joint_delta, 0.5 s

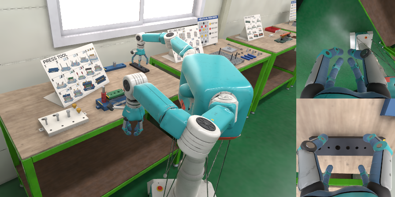R joints 43 91 -62 43 110 -79 57, 333 -779 53, -1 0 -100, -10 -99 0, 101, tips 0 -57 123, 57 0 123, 0 57 123, -57 0 123. L joints 88 77 -65 115 -73 95 10, 402 290 215, 1 0 -100, 65 -76 1, 19, tips 0 16 123, 16 0 123, 0 -16 123, -16 0 123. Torso joints 430. Base. Camera 425 986 801, -9 -85 -53, -100 6 7

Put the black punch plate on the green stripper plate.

R476462505463504531483501t500500500i500500500m500500500r500500500 L500500500500500500500499t500499500i500500500m500500500r500500500 B500500500
